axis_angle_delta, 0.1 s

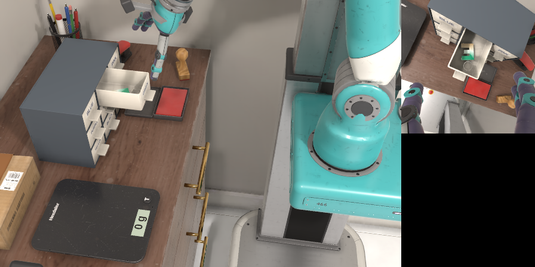R 3 -408 250, -5 -45 -89, -88 -41 26, 106, tips 0 -64 122, 10 62 123, -10 62 123. Camera 734 -193 792, -69 -10 -72, -15 99 0

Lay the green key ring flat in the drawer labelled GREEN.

position: 0.0 0.2 0.2; rotation: 0.92 0.22 0.32 0.8; gripper: 10.6; thumb: 0.0 0.0 0.0; index: 0.0 0.1 0.0; middle: 0.0 0.1 0.0
